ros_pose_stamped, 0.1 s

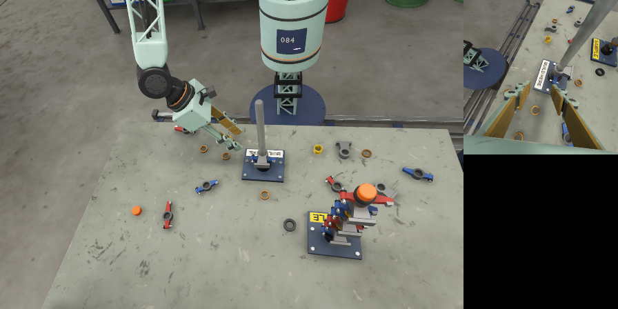R 660 -178 127, -7 50 -86, 99 17 1, 59. Camera 1156 -19 837, -51 -19 -84, -14 98 -14
pose: {position: {x: 0.6598, y: -0.1782, z: 0.1273}, orientation: {x: -0.622, y: -0.738, z: -0.173, w: 0.196}}
gripper: {position: 0.0585}

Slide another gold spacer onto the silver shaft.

pose: {position: {x: 0.6116, y: -0.1901, z: 0.1003}, orientation: {x: -0.567, y: -0.782, z: -0.152, w: 0.210}}
